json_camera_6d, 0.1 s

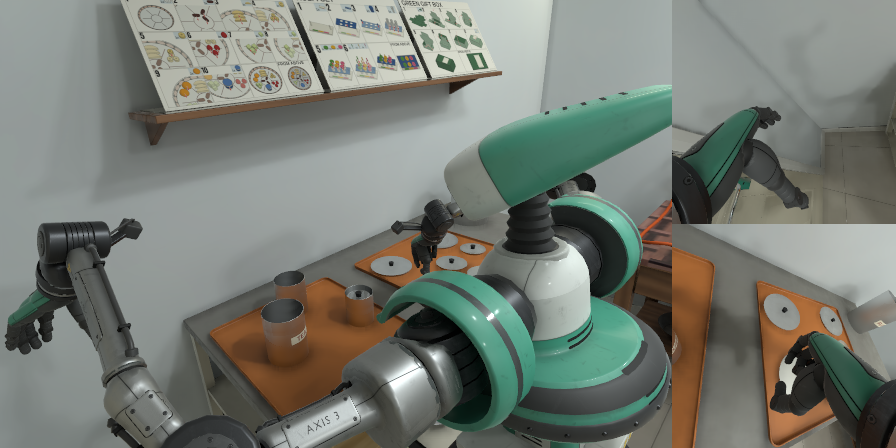R 243 136 1118, 8 95 30, -11 -29 95, 18, tips 17 23 106, 17 68 108, 7 43 74, -9 40 66, -21 39 60. L -407 190 607, 7 92 38, 95 6 -31, 96, tips 15 21 118, 21 -114 119, 4 -115 120, -12 -115 117, -28 -112 97. Base. Camera 664, -7 -93 -37
{"right": {"position": [0.243, 0.136, 1.118], "rotation": [-0.991, 0.105, -0.078, -0.106, -0.289, 0.952], "gripper": 0.018, "thumb": [0.017, 0.023, 0.106], "index": [0.017, 0.068, 0.108], "middle": [0.007, 0.043, 0.074], "ring": [-0.009, 0.040, 0.066], "little": [-0.021, 0.039, 0.060]}, "left": {"position": [-0.407, 0.190, 0.607], "rotation": [0.310, -0.378, 0.872, 0.948, 0.055, -0.313], "gripper": 0.096, "thumb": [0.015, 0.021, 0.118], "index": [0.021, -0.114, 0.119], "middle": [0.004, -0.115, 0.120], "ring": [-0.012, -0.115, 0.117], "little": [-0.028, -0.112, 0.097]}, "base": [0.000, 0.000, 0.000]}

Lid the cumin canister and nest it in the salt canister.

{"right": {"position": [0.289, 0.127, 1.149], "rotation": [-0.991, 0.109, -0.073, -0.104, -0.309, 0.945], "gripper": 0.017, "thumb": [0.017, 0.024, 0.106], "index": [0.018, 0.065, 0.107], "middle": [0.007, 0.044, 0.074], "ring": [-0.010, 0.040, 0.065], "little": [-0.021, 0.039, 0.059]}, "left": {"position": [-0.407, 0.190, 0.607], "rotation": [0.310, -0.377, 0.873, 0.948, 0.055, -0.313], "gripper": 0.096, "thumb": [0.015, 0.021, 0.118], "index": [0.021, -0.114, 0.119], "middle": [0.004, -0.115, 0.120], "ring": [-0.012, -0.115, 0.117], "little": [-0.028, -0.113, 0.096]}, "base": [0.000, 0.000, 0.000]}
